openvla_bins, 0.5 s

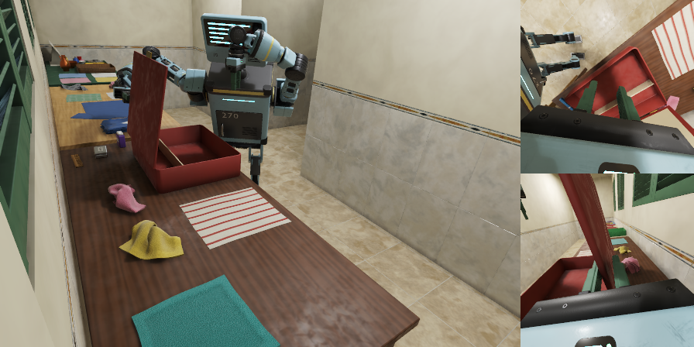R -600 -350 1425, 54 42 -73, -82 7 -56, 20. L -108 -383 1350, -7 89 45, -30 42 -86, 36. Base. Camera 654, 6 -89 -45

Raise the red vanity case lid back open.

104 133 114 149 144 100 45 128 128 128 128 128 128 84 128 128 128
